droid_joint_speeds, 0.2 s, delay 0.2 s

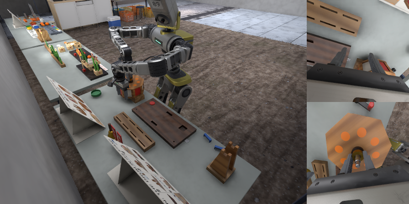R joints 91 26 -100 119 86 -81 -34, 328 -48 156, -1 0 -100, -79 -61 0, 31. L joints 97 34 -109 101 93 -74 -95, 440 130 151, 0 -1 -100, 34 -94 1, 66. Torso joints 437. Base. Camera 623 1008 800, -33 -70 -63, -90 43 -1

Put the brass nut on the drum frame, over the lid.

[-0.10, 0.01, 0.08, -0.03, -0.02, -0.07, 1.74, 0.81, 0.00, 0.00, 0.00, -0.01, 0.00, 0.00, -0.01, 0.40, 0.000, 0.000, 0.000, 0.00]
